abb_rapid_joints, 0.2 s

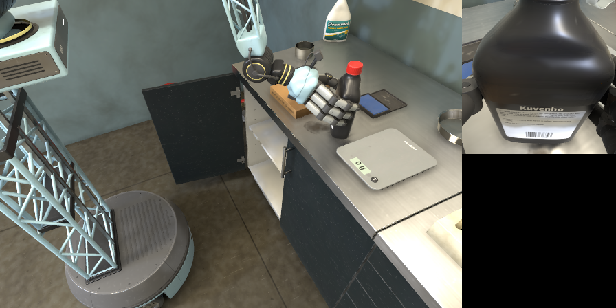R joints 13 65 -3 101 22 -54 88, 870 -305 990, 76 -52 -39, -56 -83 0, 108, tips 0 -64 176, 30 66 178, 0 67 178, -30 67 179. Torso joints 725. Camera 336 -832 1505, 21 66 -72, 92 -38 -8
MoveAbsJ [12.8,65.2,-2.8,101.4,21.7,-53.7,87.5], vmax, fine, tool0;
g_MoveTo 107.9;
Set_thumb [0.0,-63.9,176.5];
Set_index [30.3,66.2,178.3];
Set_middle [0.0,67.3,178.2];
Set_ring [-30.3,66.8,178.6];
Set_torso [725.1];

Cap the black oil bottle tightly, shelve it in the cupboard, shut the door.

MoveAbsJ [12.8,63.7,-2.8,102.4,21.8,-53.3,87.3], vmax, fine, tool0;
g_MoveTo 92.8;
Set_thumb [0.0,-41.3,175.5];
Set_index [30.3,52.5,179.3];
Set_middle [0.0,54.1,179.2];
Set_ring [-30.3,54.2,179.5];
